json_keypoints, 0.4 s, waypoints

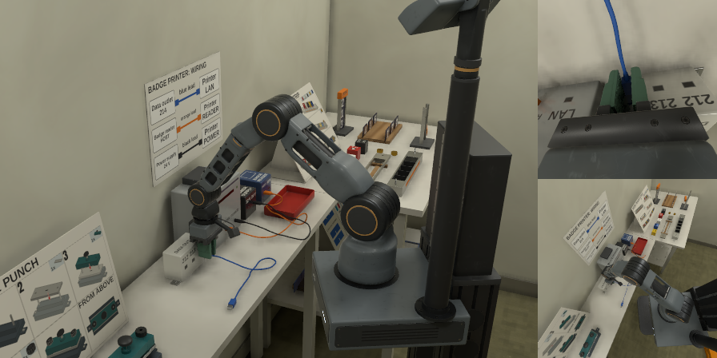R 458 -264 51, 0 0 -100, 47 88 0, 14. Base. Camera 390 1293 978, -6 -91 -41, -100 7 0
{"arm": {"points": [457.8, -263.8, 170.6, 450.3, -278.7, 50.5, 466.3, -248.8, 50.6]}, "base": [0.0, 0.0, 0.000]}

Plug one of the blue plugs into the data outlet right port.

{"arm": {"points": [458.3, -263.9, 170.5, 445.8, -287.6, 50.5, 470.9, -240.0, 50.5]}, "base": [-0.1, 0.0, 0.001]}
